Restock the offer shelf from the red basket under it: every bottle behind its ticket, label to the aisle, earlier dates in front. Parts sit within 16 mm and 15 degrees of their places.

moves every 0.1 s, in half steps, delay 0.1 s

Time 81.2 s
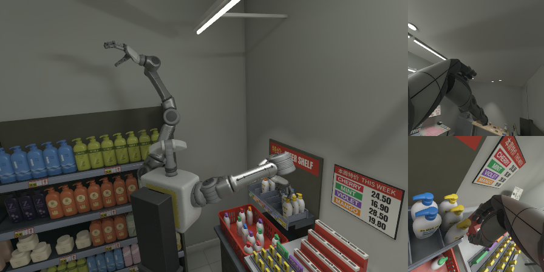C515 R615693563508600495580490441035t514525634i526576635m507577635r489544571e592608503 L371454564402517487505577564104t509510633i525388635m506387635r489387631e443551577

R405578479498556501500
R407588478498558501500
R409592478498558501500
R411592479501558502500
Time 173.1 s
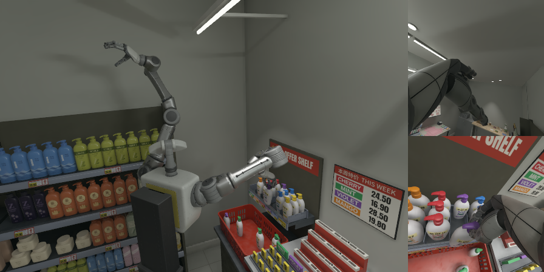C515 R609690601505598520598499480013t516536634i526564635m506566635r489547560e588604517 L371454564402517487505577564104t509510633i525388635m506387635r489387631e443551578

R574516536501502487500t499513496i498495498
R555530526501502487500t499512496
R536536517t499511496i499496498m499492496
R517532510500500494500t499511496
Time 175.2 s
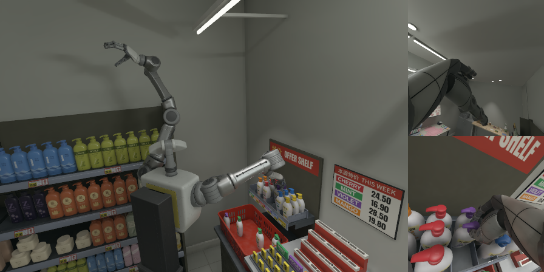C515 R623698607512597519597492479013t516536633i526564635m507566635r489547560e588612525 L371454564402517487505577564104t509510633i525388635m506387635r489387631e443551578

Rm500501500
Rt500499500
R498498499t500499500i500501500m500502500
Rt499497500i500503500m500504500
R498496499t499492500i500509499m500509500r500499503
R498492499t498488500i500510499r500499506
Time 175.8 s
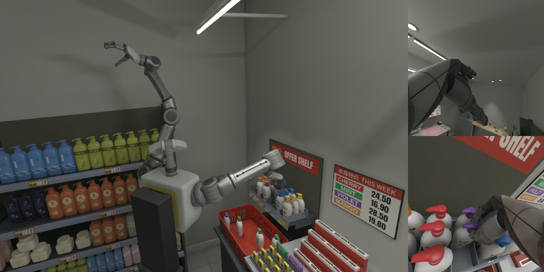C515 R623698607512597519597492479019t516533633i526568635m507570635r489547560e588612525 L371454564402517487505577564104t509510633i525388635m506387635r489387631e443551578

R496476499t499492501i500507500
R494456500t499497501r500499506
R492442500r500498505
R488442501r500498504
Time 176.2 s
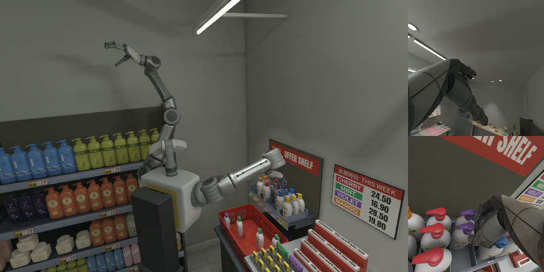C515 R623692607513597519597491479036t514524634i526576635m507576635r489545568e587608523 L371454564402517487505577564104t509510633i525388635m506387635r489387631e443551578

R471466506496502501500t500501500e487480514
R449496512494502502500
R422528519492502500500r500500501
R403552523488500501500
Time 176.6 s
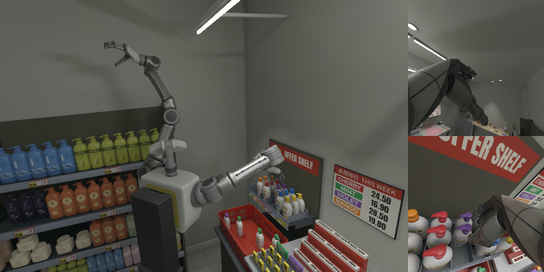C515 R616688609512598516597492479035t514525634i526576635m507576635r489543571e585606528 L371454564402517487505577564104t509510633i525388635m506387635r489387631e443551578

R391566526486500502500
R388572529486502502500
R388576529488502503500
R390580528488500503500
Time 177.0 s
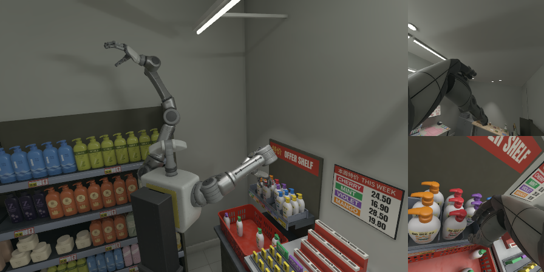C515 R594702615511599507597490479035t514525634i526576635m507576635r489544571e578613545 L371454564402517487505577564104t509510633i525388635m506387635r489387631e443551577

R392582530487500504500
R395584531487500504500
R396584531488500503500
R397584533488500503500
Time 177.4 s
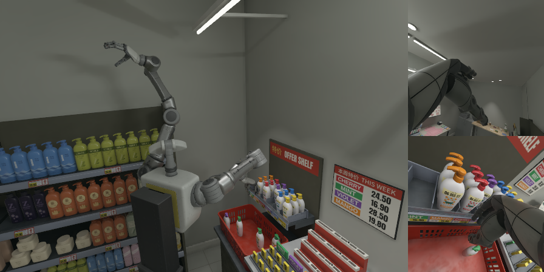C515 R572720621509600498597491479035t514525634i526576635m507576635r489544571e567626562 L371454564402518487505577564104t509510633i525388635m506387635r489387631e443551577

R397586533488500503500
R398588530488500503500
R400588530488500503500
R404586529490500503500
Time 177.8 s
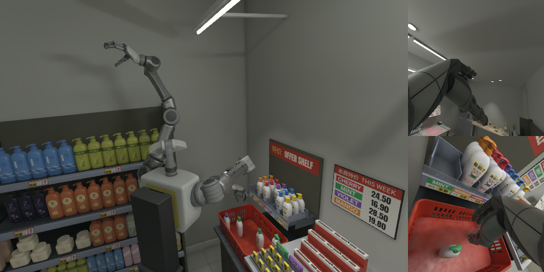C515 R551738628507599488597491480035t514525634i526576635m507576635r489544571e550644576 L371454564402518487505577564104t509510633i525388635m506387635r489387631e443551577

R414582526490500503500
R427572520492500502500
R446556515496500501500
R463540508498500501500
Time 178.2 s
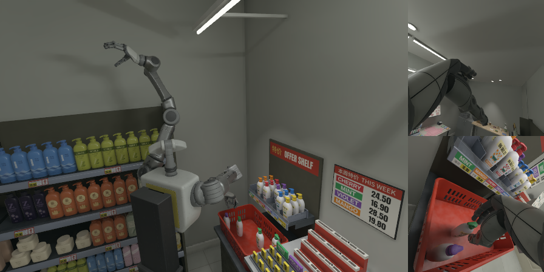C515 R533755633505598481598491480035t514525634i526576635m507576635r489544571e531660582 L370454565402518487505577564104t509510633i525388635m506387635r489387631e443551577

R478526504
R488516501500500500500
hold
R499500498
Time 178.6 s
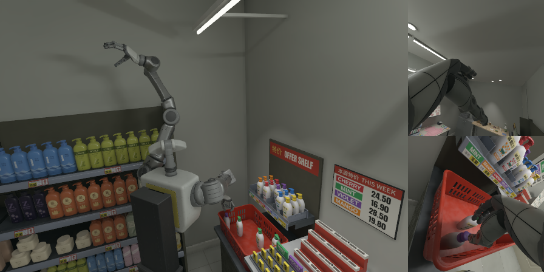C515 R529761634505598479597491480035t514525634i526576635m507576635r489544571e526665582 L370454564402518487505577564104t509510633i525388635m506387635r489387631e443551577

hold
hold
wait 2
R503498495
hold
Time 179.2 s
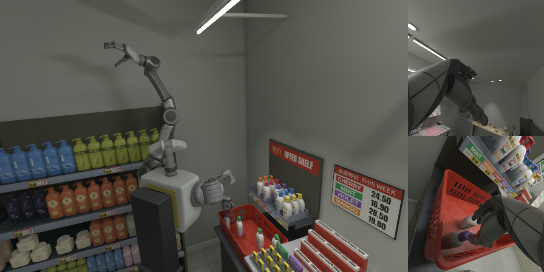C515 R529761634505598480598491480035t514525634i526576635m507576635r489544571e526665582 L370454564402518487505577564104t509510633i525388635m506387635r489387631e443551577

hold
hold
R492512500
R482528501498500501500
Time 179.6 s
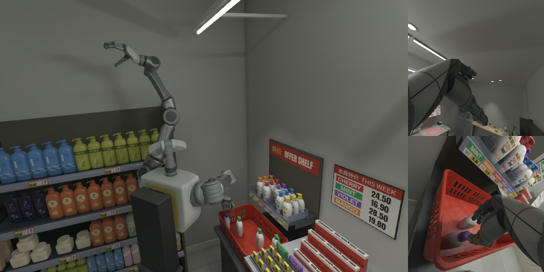C515 R529761634505598480597491480035t514525634i526576635m507576635r489544571e525665582 L370454564402518487505577564104t509510633i525388635m506387635r489387631e443551577

R479540500
R487540497498500501500t500502500i500499500m500499500
R493534496t501505500i500496500m500495500
R498526494t501508500i500492500m500492500e476536490
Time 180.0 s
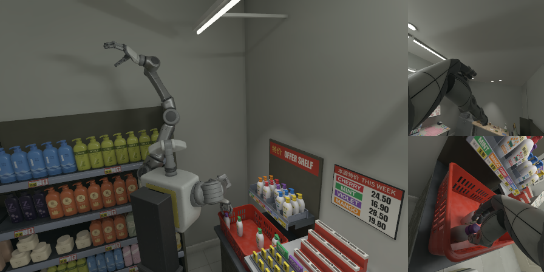C515 R526770634504597478598491480032t515527634i526575635m507575635r489544571e517674581 L370454565402518487505577564104t509510633i525388635m506387635r489387631e443551577

R500518494t502510500i500490500m500490500e485528492
R502512493t500503499i500499500m500499500e490520494
Rt501509497i499498499m500498498r500500498
Rt501517494i498495498m500495497r500500497
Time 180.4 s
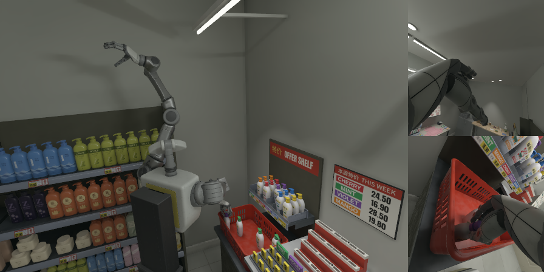C515 R526773634504597478598491480021t516533634i526570635m507570635r489544571e515677580 L370454564402518487505577564104t509510633i525388635m506387635r489387631e443551577

Rt502521493i498491497m500491496r500500497
R499496498t501519494i499490497r500500497
R501484496t501519494i499489497m499489496r500500497
R501472496t501519494r500500497e523490502
